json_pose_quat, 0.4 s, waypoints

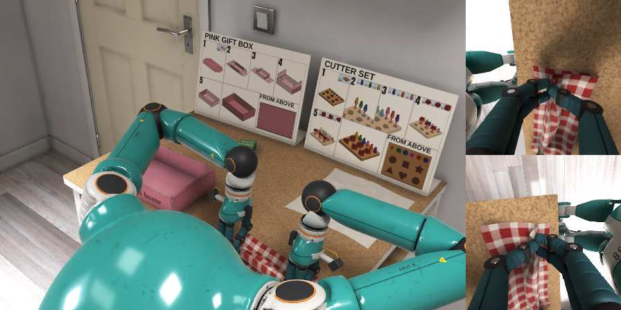R 315 -104 38, -19 1 -98, -98 5 19, 0, tips 0 -15 143, 12 -5 144, -12 -6 143. L 333 99 37, -11 1 -99, 99 -4 -12, 0, tips 0 16 143, 12 2 144, -12 5 144. Base. Camera -402 -522 897, 65 55 -53, 65 -76 0
{"right": {"position": [0.315, -0.104, 0.038], "rotation": [0.065, 0.687, -0.721, -0.070], "gripper": 0.000, "thumb": [0.000, -0.015, 0.143], "index": [0.012, -0.005, 0.144], "middle": [-0.012, -0.006, 0.143]}, "left": {"position": [0.333, 0.099, 0.037], "rotation": [0.044, -0.722, -0.690, 0.037], "gripper": 0.000, "thumb": [0.000, 0.016, 0.143], "index": [0.012, 0.002, 0.144], "middle": [-0.012, 0.005, 0.144]}, "base": [0.000, 0.000, 0.000]}

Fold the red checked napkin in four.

{"right": {"position": [0.308, -0.103, 0.023], "rotation": [0.071, 0.683, -0.723, -0.074], "thumb": [0.000, 0.004, 0.134], "index": [0.012, -0.019, 0.135], "middle": [-0.012, -0.019, 0.135]}, "left": {"position": [0.327, 0.100, 0.022], "rotation": [0.046, -0.722, -0.689, 0.043], "thumb": [0.000, -0.004, 0.134], "index": [0.012, 0.018, 0.135], "middle": [-0.012, 0.018, 0.136]}}
